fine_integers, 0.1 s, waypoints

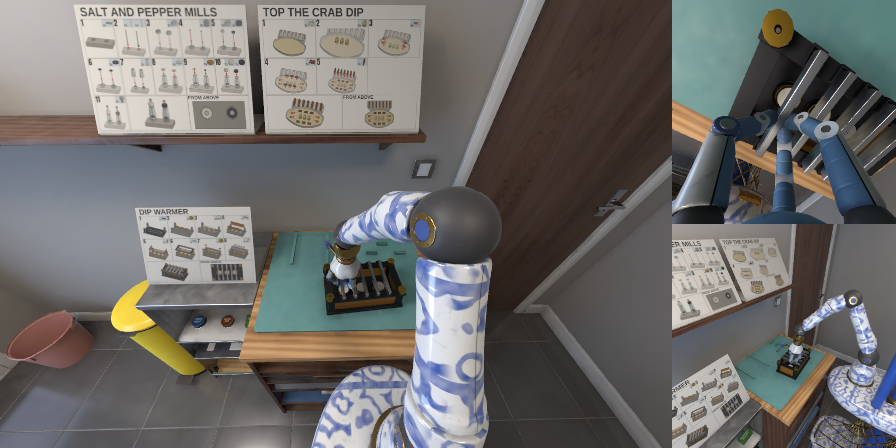R 472 116 110, 11 2 -99, 11 -99 -1, 3, tips 0 -16 146, 5 4 145, -5 4 145. Base. Camera 24 150 754, 76 -1 -65, -2 -100 0
47211,11608,11002,-31202,-1689,-1811,297,0,-1619,14570,493,363,14533,-495,363,14526,0,0,0

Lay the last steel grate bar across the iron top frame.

47211,11608,10802,-31205,-1684,-1264,2497,0,864,13052,-2326,-1291,11929,2301,-1292,11937,-24,34,-3
